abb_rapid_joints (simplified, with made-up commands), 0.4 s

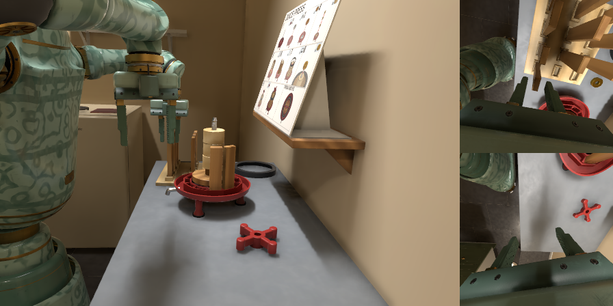R joints 124 53 -98 131 -117 116 -70, 394 -227 230, 4 -12 -99, 95 30 0, 76. L joints 111 47 -101 128 123 -99 17, 403 173 148, -1 0 -100, 100 -6 -1, 35. Torso joints 243. Base. Camera 485 -851 362, 10 96 -24, 99 -10 4
T_ROB_R: MoveAbsJ [124.1,53.5,-98.4,130.8,-116.6,116.5,-70.2], v10, fine, tool0;
T_ROB_R: g_MoveTo 76.0;
T_ROB_L: MoveAbsJ [111.1,46.9,-101.3,127.9,122.9,-99.3,17.3], v10, fine, tool0;
T_ROB_L: g_MoveTo 34.9;
Set_torso [243.1];
Set_base [0.0,0.0,0.0];

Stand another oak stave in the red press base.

T_ROB_L: MoveAbsJ [109.4,46.9,-101.6,127.9,120.7,-98.4,16.9], v30, fine, tool0;
Set_base [0.1,0.1,0.0];
